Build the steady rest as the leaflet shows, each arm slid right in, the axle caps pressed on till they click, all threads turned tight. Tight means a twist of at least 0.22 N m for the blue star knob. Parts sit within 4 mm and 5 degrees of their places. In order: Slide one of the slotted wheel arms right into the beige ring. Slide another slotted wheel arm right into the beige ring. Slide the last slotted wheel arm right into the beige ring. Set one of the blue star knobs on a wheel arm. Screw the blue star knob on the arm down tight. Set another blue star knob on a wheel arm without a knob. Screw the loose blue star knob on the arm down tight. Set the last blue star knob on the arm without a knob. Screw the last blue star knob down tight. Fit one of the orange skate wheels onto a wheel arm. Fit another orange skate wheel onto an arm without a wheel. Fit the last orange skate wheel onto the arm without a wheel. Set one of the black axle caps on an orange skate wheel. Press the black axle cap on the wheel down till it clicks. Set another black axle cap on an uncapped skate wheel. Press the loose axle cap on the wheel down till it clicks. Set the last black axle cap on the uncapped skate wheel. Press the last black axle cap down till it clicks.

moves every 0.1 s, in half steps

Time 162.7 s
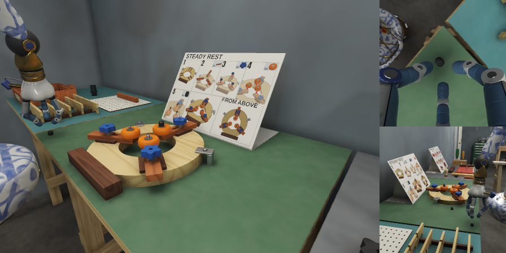C521 R379556415487596524551486585032t500476646i521512647m480512647e381430352

R499508504502498500500
R500500502
hold
R500504502
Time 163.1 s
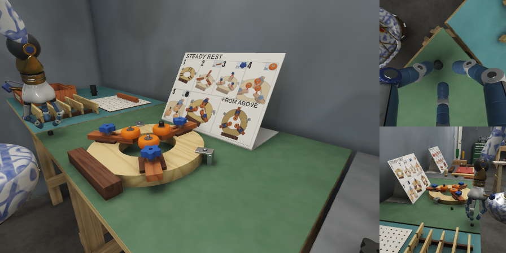C521 R379557416487596524550485586032t500476646i521512647m480512647e381431353

R497518507500500502500
R492534511
R492538515
R493530511t500502500i497498500m502498500
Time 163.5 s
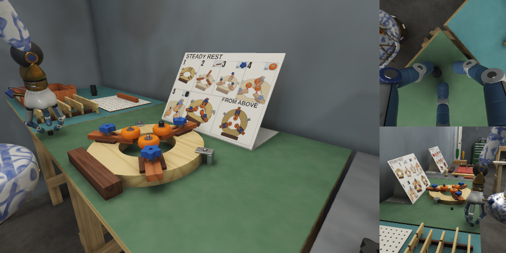C521 R378563418486596524550486586032t500476646i521512647m480512647e382433360

R497516505t500502499i496498498m503497498
R500506500t500504499i494497498m505496498
R502500498t500504500i497498500m503498500
R501500496t500501500i498499500m502499500
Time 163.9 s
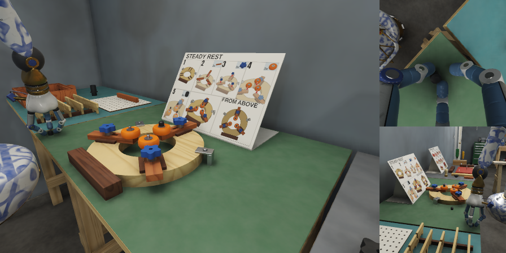C521 R377566419486596524550486586023t500480646i516510645m484509645e383435362

R502500498t500502499i496498499m504498499
Rt500499500i501500500m500501500
Rt500503500i497498499m503499499
Rt500503500i497498499m503498499
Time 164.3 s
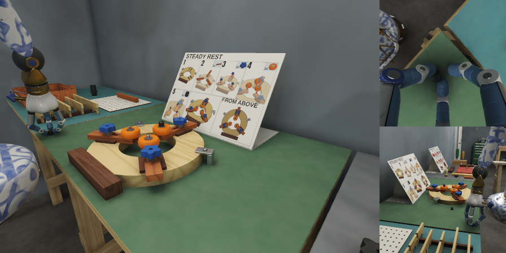C521 R378566418486596524550486586020t500480646i515509645m485509645e383435362

Rt500503499m503498499
Rt500503499i497498499m503498499
hold
hold
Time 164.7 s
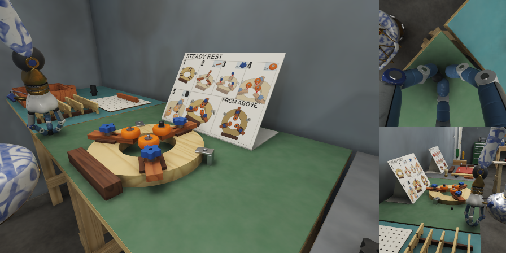C521 R378566418486596524550486586015t500482646i511507644m487508645e383435362

Rm502497499
hold
R500500498
Rt500503499i499500500
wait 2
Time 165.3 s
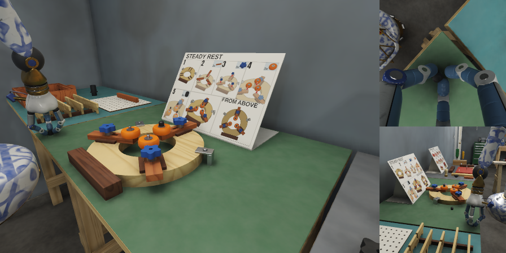C521 R378566418486596524550486586014t500483646i510506644m487508645e383434362

R504476497498504500500
R507450495498508500500
R520428487496516501500
R538418480494526501500
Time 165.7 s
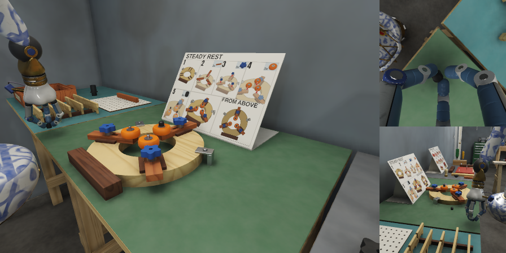C521 R380557417487596524555487582013t500483646i510506644m487509645e380431353

R557422472492534499500
R574436463492540499500
R587454457492542499500m502496499
R592468454494544499500
